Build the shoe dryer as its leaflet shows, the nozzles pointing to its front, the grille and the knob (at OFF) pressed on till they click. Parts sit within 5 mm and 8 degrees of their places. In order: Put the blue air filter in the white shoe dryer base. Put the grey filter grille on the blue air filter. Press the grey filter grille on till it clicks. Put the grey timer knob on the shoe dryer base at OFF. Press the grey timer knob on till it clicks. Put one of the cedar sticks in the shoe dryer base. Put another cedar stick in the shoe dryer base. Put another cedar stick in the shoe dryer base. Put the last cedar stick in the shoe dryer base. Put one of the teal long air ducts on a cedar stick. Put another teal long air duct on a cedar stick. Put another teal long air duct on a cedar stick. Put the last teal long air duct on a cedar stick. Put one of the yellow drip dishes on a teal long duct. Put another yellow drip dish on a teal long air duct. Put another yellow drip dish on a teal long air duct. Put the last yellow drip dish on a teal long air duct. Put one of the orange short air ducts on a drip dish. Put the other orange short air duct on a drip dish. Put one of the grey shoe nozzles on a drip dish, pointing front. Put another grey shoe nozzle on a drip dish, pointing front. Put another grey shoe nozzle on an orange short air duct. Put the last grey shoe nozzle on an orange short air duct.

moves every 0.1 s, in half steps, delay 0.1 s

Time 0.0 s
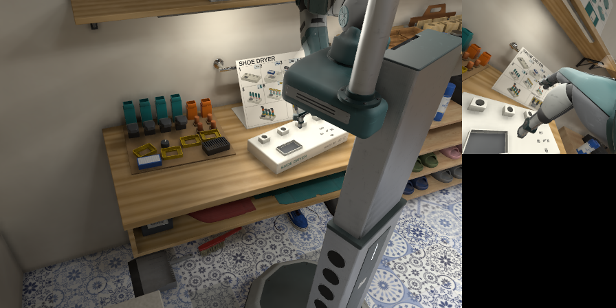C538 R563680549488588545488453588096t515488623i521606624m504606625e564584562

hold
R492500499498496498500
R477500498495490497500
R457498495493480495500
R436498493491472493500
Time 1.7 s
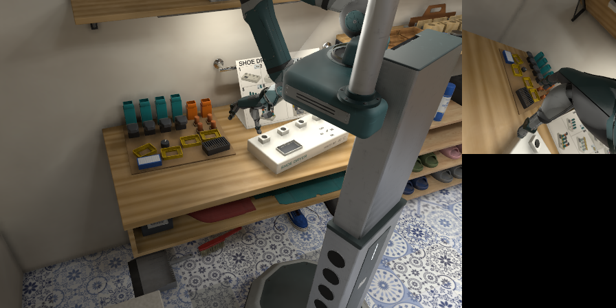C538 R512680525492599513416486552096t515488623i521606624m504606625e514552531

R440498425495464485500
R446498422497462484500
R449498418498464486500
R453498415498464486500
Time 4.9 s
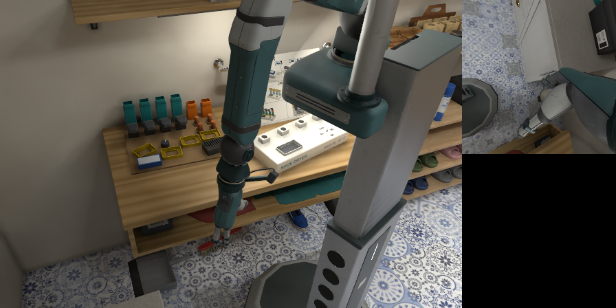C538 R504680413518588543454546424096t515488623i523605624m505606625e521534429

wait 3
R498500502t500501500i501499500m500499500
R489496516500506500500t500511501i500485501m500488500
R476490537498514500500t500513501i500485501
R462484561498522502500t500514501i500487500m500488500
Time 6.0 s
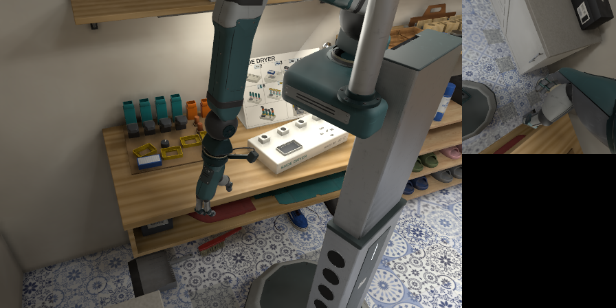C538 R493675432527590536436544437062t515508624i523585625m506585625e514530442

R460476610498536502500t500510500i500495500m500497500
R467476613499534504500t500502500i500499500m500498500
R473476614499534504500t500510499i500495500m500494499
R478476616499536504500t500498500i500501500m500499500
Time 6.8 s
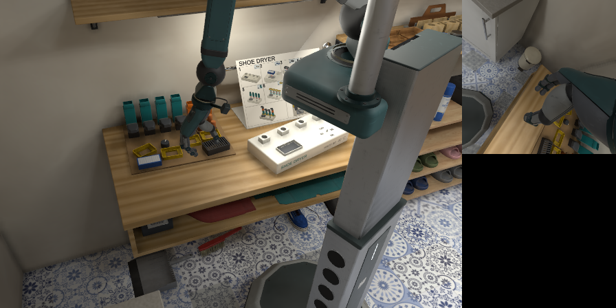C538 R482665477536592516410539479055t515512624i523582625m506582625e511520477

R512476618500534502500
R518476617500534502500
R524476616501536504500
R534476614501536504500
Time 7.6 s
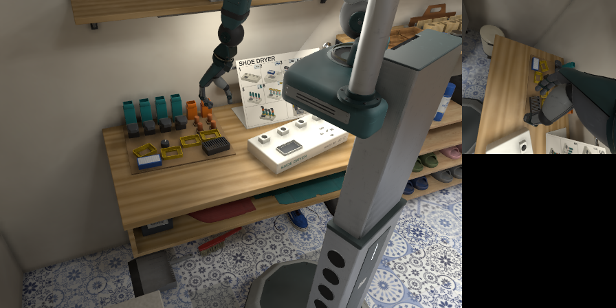C538 R493655523534594496410534529056t515511624i523582625m506583625e524512507

R564474598503534504500
R569476595503536504500
R575476592503536504500
R580476588502536502500
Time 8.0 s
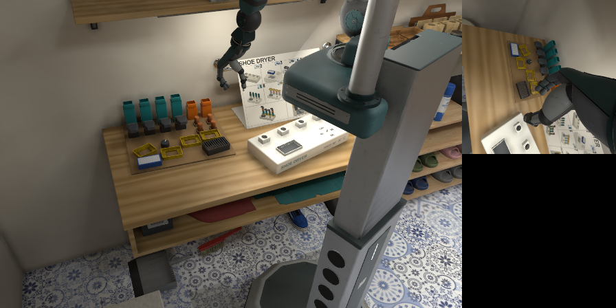C538 R506650543529595489421531552056t515511624i523582625m506583625e536508517

R583476583502536502500
R589476578502536502500
R594476573502536502500
R599476566502534502500
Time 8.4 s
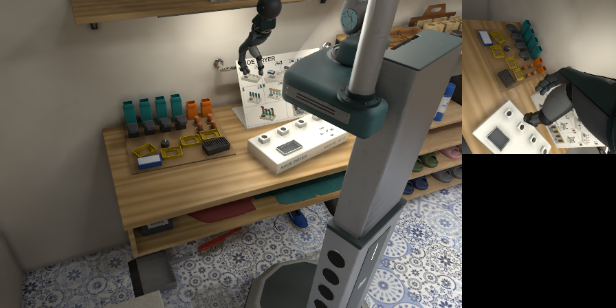C538 R523644559523596482437528572056t515511624i523582625m506583625e548504523

R602476561504534501500
R605476557504534501500
R608476550504536501500
R611478542504536501500
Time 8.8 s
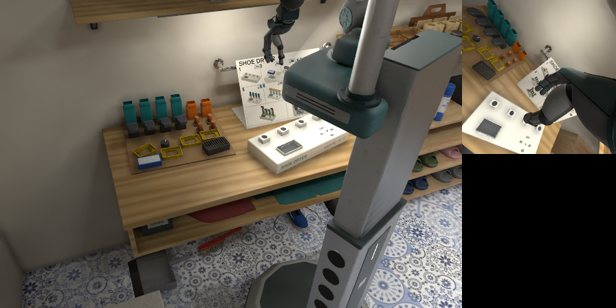C538 R544639572516597479457526587056t515511624i523582625m506583625e561501525

R614478537504534501500
R615476531504534501500
R616476524502534502500
R618478516502534500500
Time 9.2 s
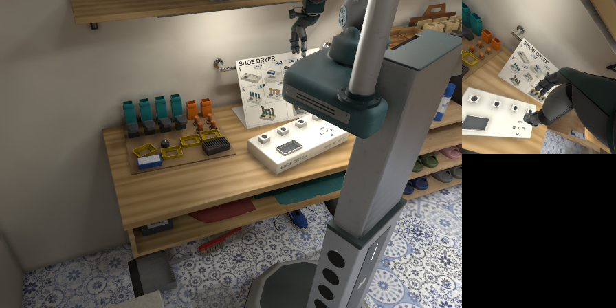C538 R569634579508597478484523596056t515511624i523582625m506583625e576497523

R617476510504534499500
R618476504504534499500
R619476497504534499500
R618478490504534499500
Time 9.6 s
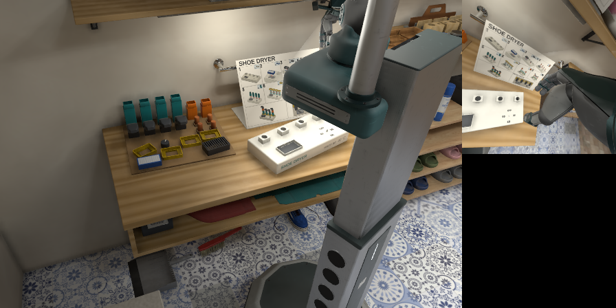C538 R590629580502598479506520598056t515511624i523582625m506583625e584496520

R617478484504534499500
R616478478504534499500
R615478472504534499500
R614476466504532499500
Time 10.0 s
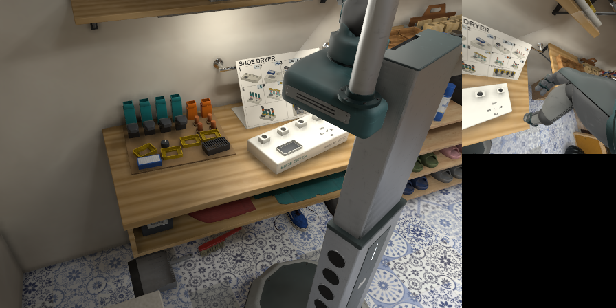C538 R613625577497598482531518593056t515511624i523582625m506583625e592494515

R612476458504532497500
R609478452504532497500
R606478447502532500500
R603478441502532500500
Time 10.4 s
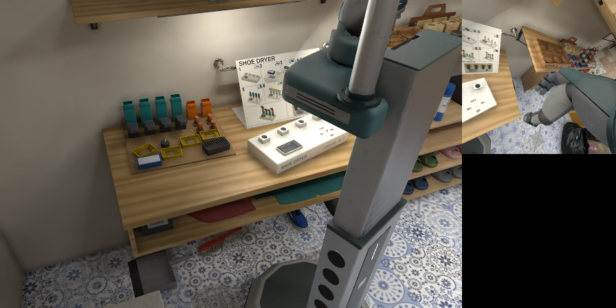C538 R638619567493599487555515582056t515511624i523582625m506583625e599492506

R600478436504532497500
R595478431504532497500
R592478425504532497500
R586480424502530498500
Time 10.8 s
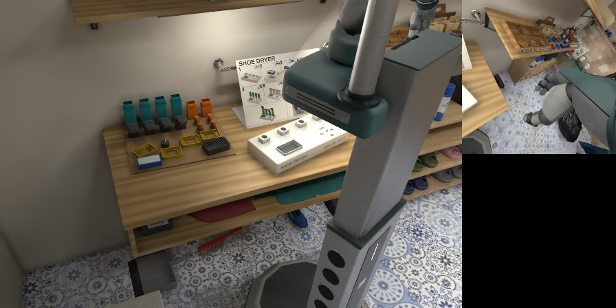C538 R655615556491599491572513569056t515511624i523582625m506583625e602491501

R577480428502528498500
R559484443502522498500
R539490459502514498500
R520496476500506498500
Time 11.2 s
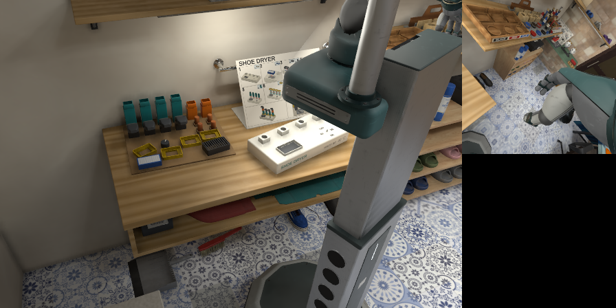C538 R670611542491599495584511553056t515511624i523582625m506583625e604490495

hold
hold
R502500500
hold
R500504500
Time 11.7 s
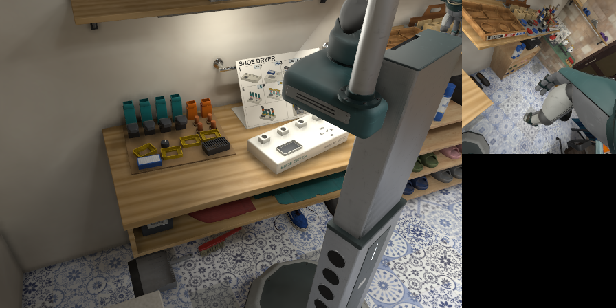C538 R671611541491599494584510553056t515511624i523582625m506583625e604490494

R500510500e500510500
R500518500e498520498
R500524500e498526498
R500530500e500532500
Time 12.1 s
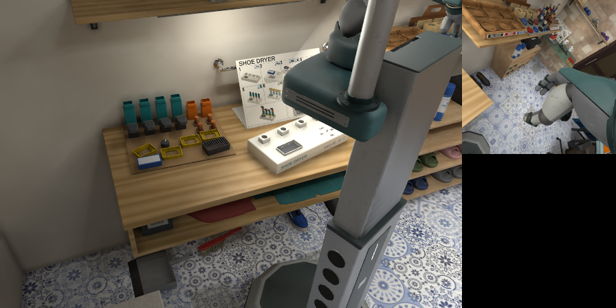C538 R671614541491599494584510553056t515511624i523582625m506583625e604492494

R500538500e500538500
R500546500e502542502
R498550500e507544503
R498548500e505542503
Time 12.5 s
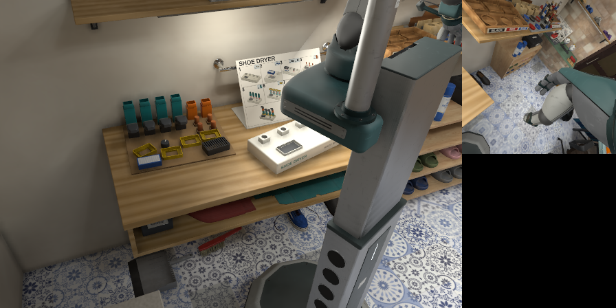C538 R671623541491599494584510553056t515511624i523582625m506583625e604500495

R500544500e502542502
R500540500e500542500
R500538500e498540498
R500540500e500542500
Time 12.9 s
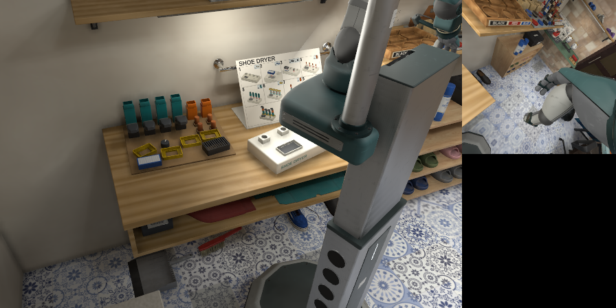C538 R671634541491599494584510553056t515511624i523582625m506583625e605511495

R500542500e500542500
R500544500e502542500
R500542500e500542500
R500538500e498540498
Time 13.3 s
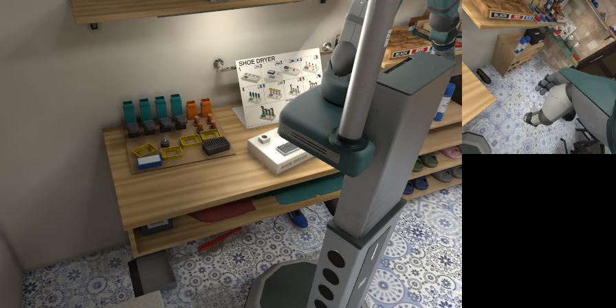C538 R671642541491599494584510553056t515511624i523582625m506583625e605518495

R500540500e500542500
R500540500e500542500
R500540500e500542500
R500538500e498540498
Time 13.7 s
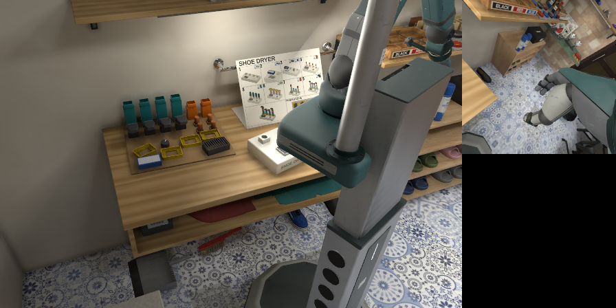C538 R671651541491599494584510553056t515511624i523582625m506583625e605527495

R500542500e500542500
R500542500e500542500
R500542500e500542500
R500542500e500542500
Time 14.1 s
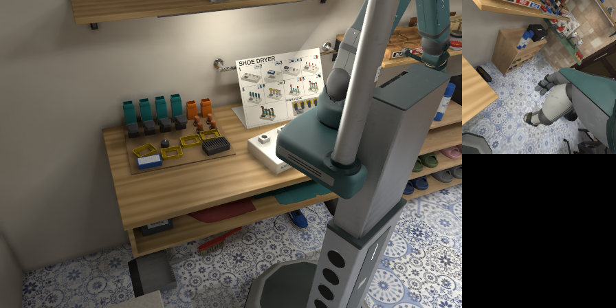C538 R671661541491599494584510553056t515511624i523582625m506583625e605538495

R500542500e500542500
R500542500e500542500
R500540500e498540498
R500542500e500542500
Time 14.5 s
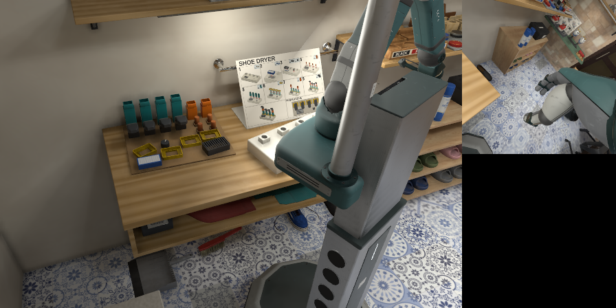C538 R671670541491599494584510553056t515511624i523582625m506583625e605547495

R500542500e500542500
R500542500e500542500
R500540500e498542498
R500542500e498542500
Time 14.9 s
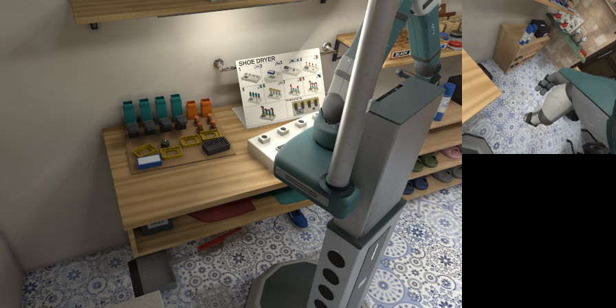C538 R671679541491599494584510553056t515511624i523582625m506583625e605557495

R500542500e500542500
R500542500e500542500
R500544500e500542500
R498544500e500542500
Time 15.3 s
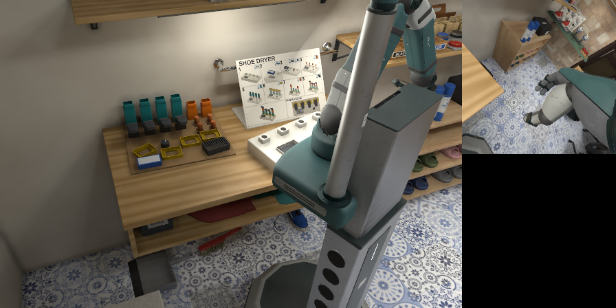C538 R671688541491599494584510553056t515511624i523582625m506583625e605566495

R500540500e500542500
R500536500e498540498
R500532500e495538497
R500526500e493534495
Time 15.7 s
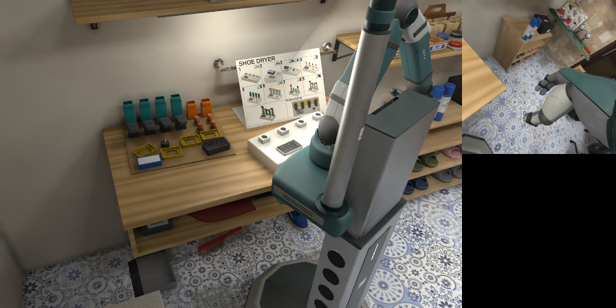C538 R671696541491599494584510553056t515511624i523582625m506583625e605574495

R500520500e495524497
R500512500e500512500
Re500504500
hold
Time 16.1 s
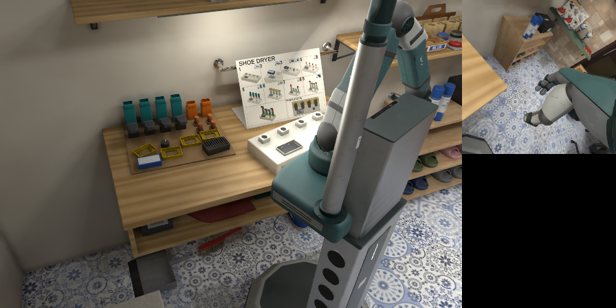C538 R671699541491599494584510553056t515511624i523582625m506583625e604578494

hold
hold
B500500502
B500500508
B500500517
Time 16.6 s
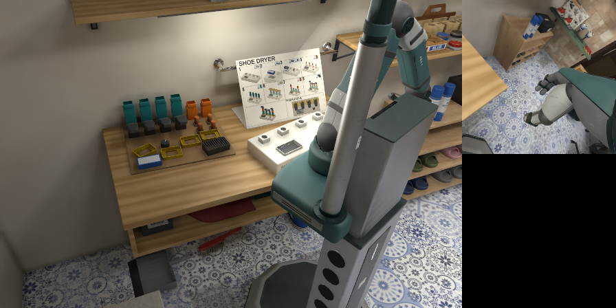C538 R671699541491599494584510553056t515511624i523582625m506583625e604578494

B500500525
B501500532
R498500500 B501500539
B501500546
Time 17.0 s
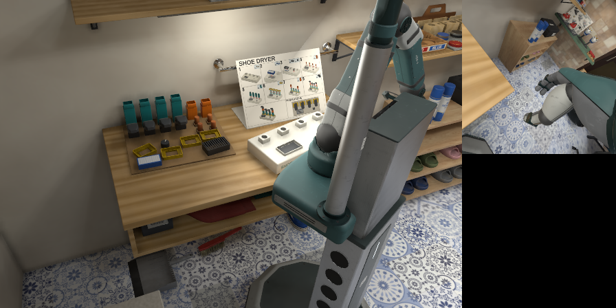C538 R666699546492599494580510559056t515511624i523582625m506583625e602578495

B500500552
B501500558
B501500563
B501500568
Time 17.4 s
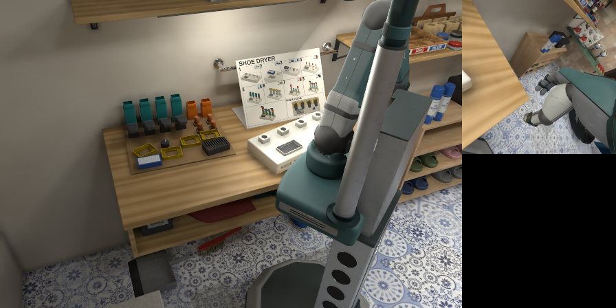C538 R650699559493599493569510572056t515511624i523582625m506583625e596578497

B501500573
R500500500 B501500576
B501500579
B501500582
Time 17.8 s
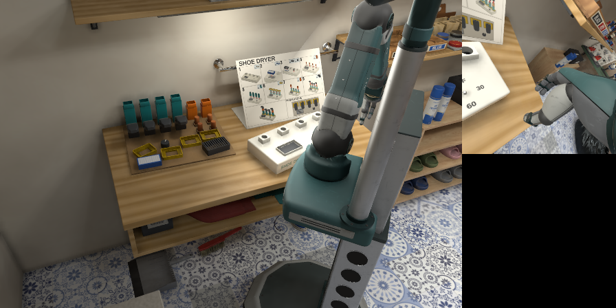C538 R629699570495599491551510585056t515511624i523582625m506583625e589578498

B501500584
R498500500 B501500585
B501500585
B501500583
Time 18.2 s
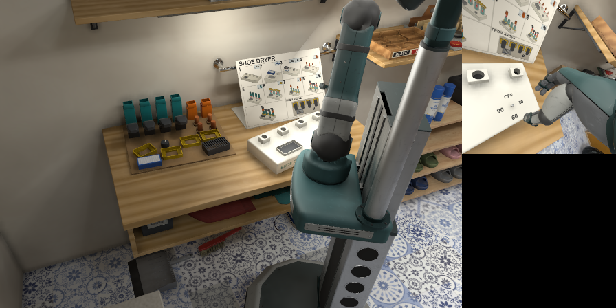C538 R602699577497599490528510595056t515511624i523582625m506583625e581578497

B501500582
B501500580
B501500578
B501500575
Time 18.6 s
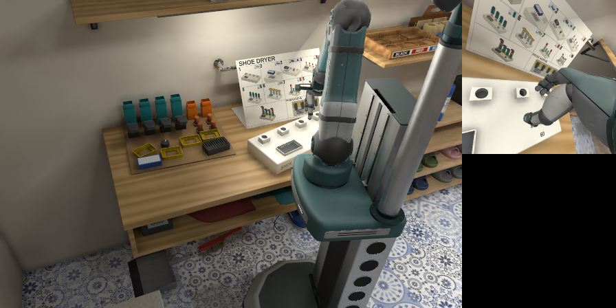C538 R578699577499599490507510599056t515511624i523582625m506583625e576578495

B501500571
B501500566
B501500560
R500500500 B501500554
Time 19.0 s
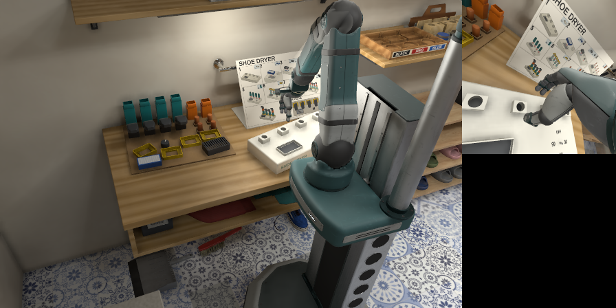C538 R552699572502599490484510598056t515511624i523582625m506583625e569578491

B501500548
B501500541
R500500500 B501500535
B500500527
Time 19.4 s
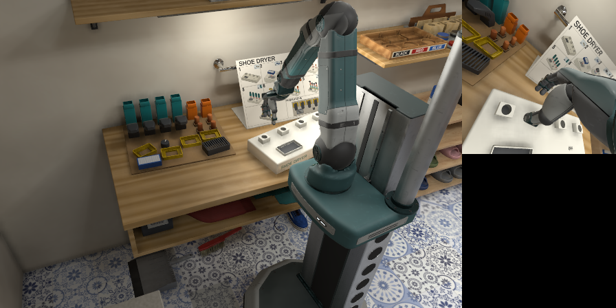C538 R538699566503599490470510595056t515511624i523582625m506583625e566578488

B500500520
R500500502 B500500512
R500500502 B501500504
B508500497
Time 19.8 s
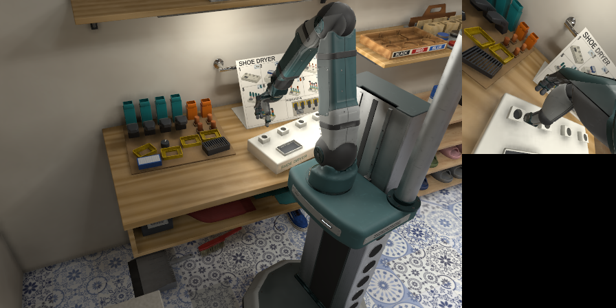C538 R533699563504599490466510593056t515511624i523582625m506583625e565578487

B519500492
B532500488
B543499485
B553499481
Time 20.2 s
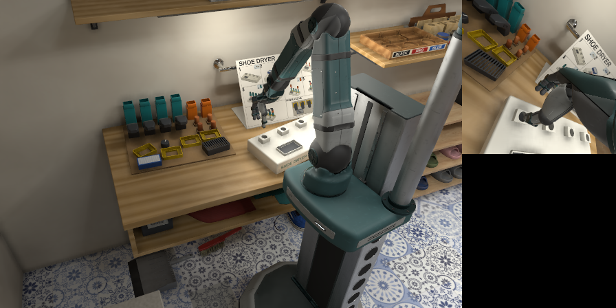C538 R527699559503599490468510594056t515511624i523582625m506583625e555578482

B559499480
R500500498 B563499479
B564499477
B562499477
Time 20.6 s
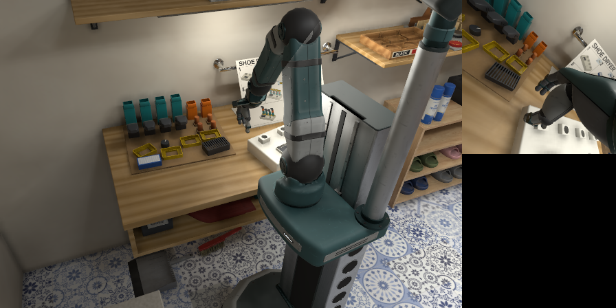C538 R511699550503599490474510596056t515511624i523582625m506583625e533578471

B558499479
B551499482
B542499486
B530499490
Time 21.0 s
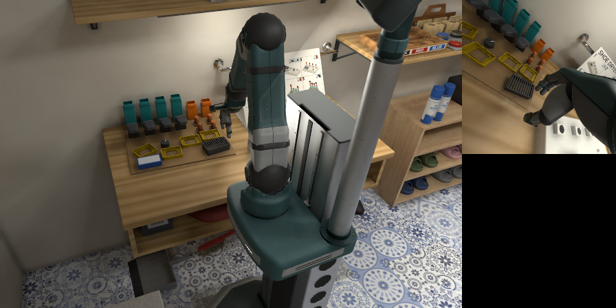C538 R496699544502599490479510597056t515511624i523582625m506583625e517578464

B517500495
hold
hold
hold
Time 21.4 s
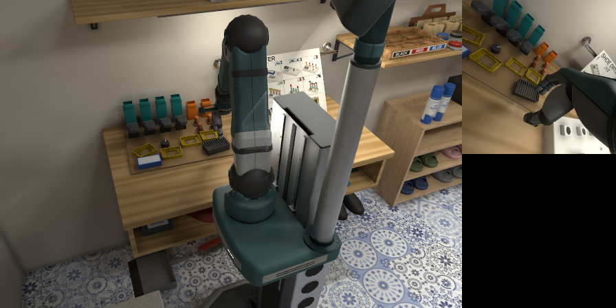C538 R490699541502599490481510598056t515511624i523582625m506583625e510578461

hold
hold
hold
R481506497500498502500
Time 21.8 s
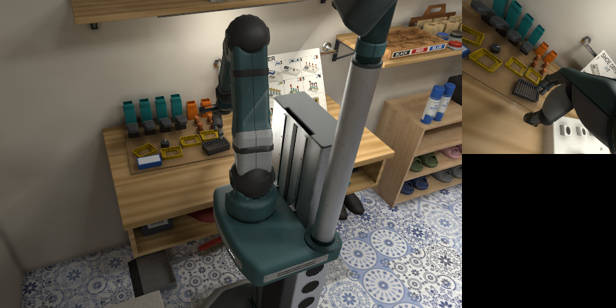C538 R491699541502599490481510598056t515511624i523582625m506583625e510578462

R457514495501496506500
R432524494503496508500
R411530491504494511500
R397534490502494514500
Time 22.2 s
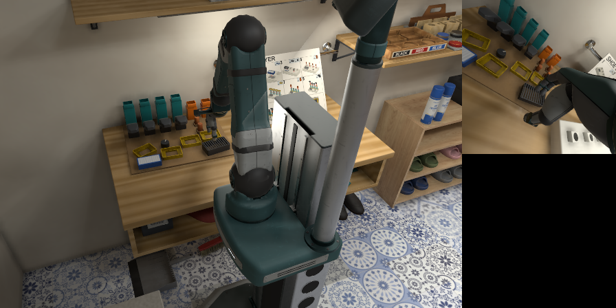C538 R482702541499600491479509597056t515511624i523582625m506583625e507579464

R390534489502494514500
R390534489502494514500
R390534489503494516500
R390536489501494516500
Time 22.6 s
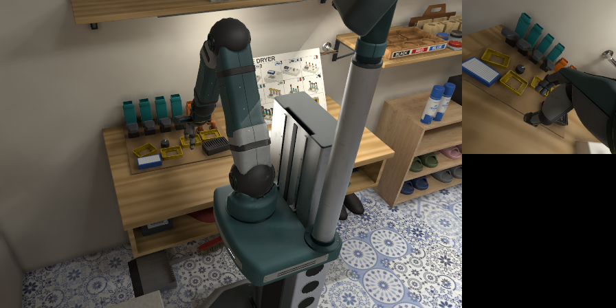C538 R461709539490599492473505596056t515511624i523582625m506583625e498583471

R388536489501496516500
R392534488501496516500
R403530489498496514500
R423524491498498511500
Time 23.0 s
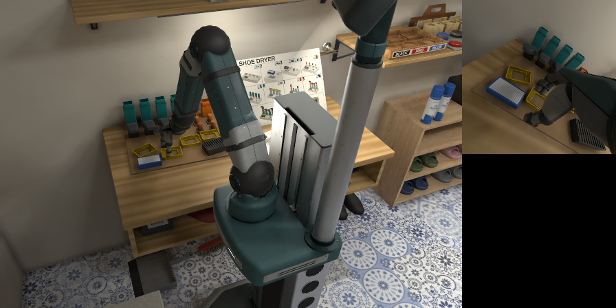C538 R435718536479597492469501595056t515511624i523582625m506583625e483592478

R448516495499498508500
R473508497
hold
hold
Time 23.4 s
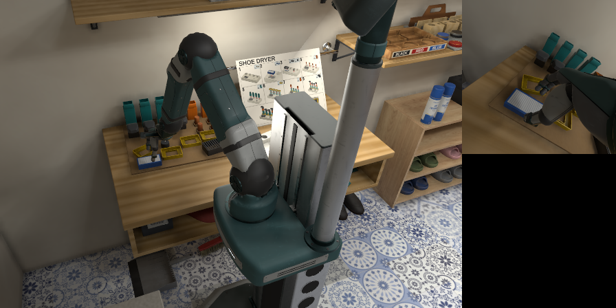C538 R426721536475596491468500595056t515511624i523582625m506583625e480595479

hold
R500516498
R500532498500502502500
R500536498
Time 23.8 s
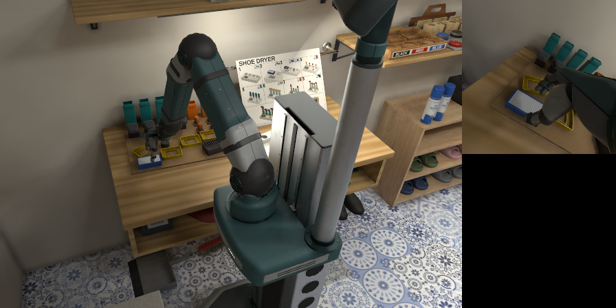C538 R426723535474596491468500595056t515511624i523582625m506583625e478597480

R500530500500500500500
R500518500
hold
hold
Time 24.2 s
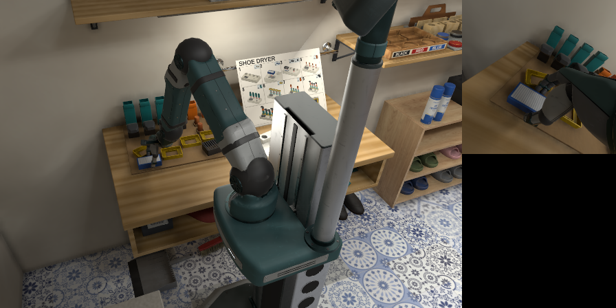C538 R425728535474596491469500595056t515511624i523582625m506583625e476600482

R502500500t500506500i500494500m500494500
Rt500502500i500499500m500499500
Rt500509499i500496499m500496499
Rt500504500i500495500m500495500
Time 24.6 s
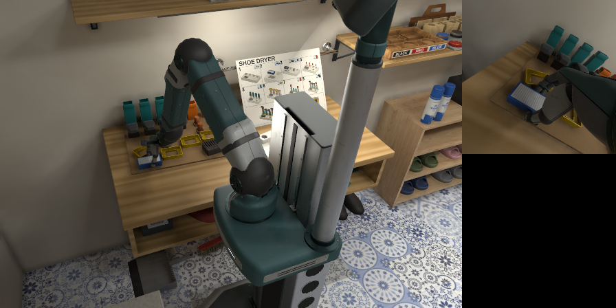C538 R426728535474596491469500595049t515515624i523579625m506580625e476600483

Rt500504500m500495500
Rt500501500i500500501m500500501
Rt501510499i500497500m500498499
Rt501518497i499493499m500494498
Rt501521496i499490498m500491497
hold
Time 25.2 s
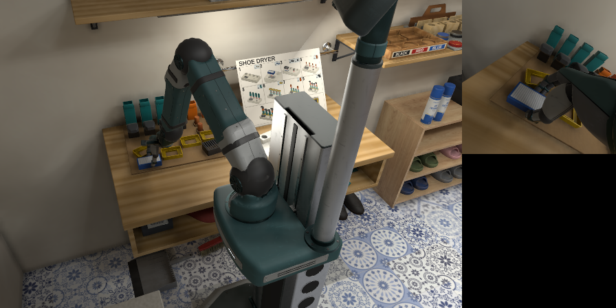C538 R426728535474596491469500595043t515519624i524577626m507577625e476600483

Rt502521496i499488498m499489498
Rt502521495
hold
R500498500
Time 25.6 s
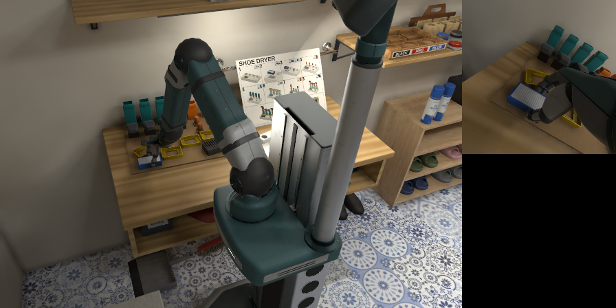C538 R426728535474596491469500595042t515519624i523576625m506577625e476600483

R500482498
R499464492
R497456462500494500500
R494458428502488500500
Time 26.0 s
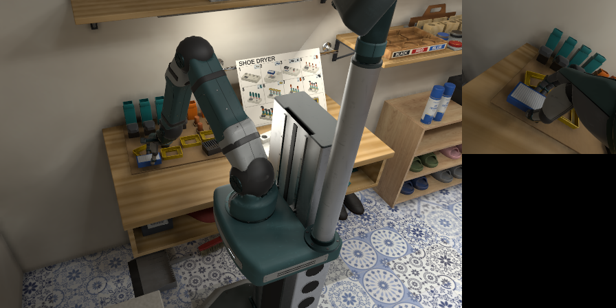C538 R425724535474596491468500595042t515519624i523576625m506577625e478597480

R490462408502484500500
R489464402500482498500
R490464398498482498500
R488464398498482500500
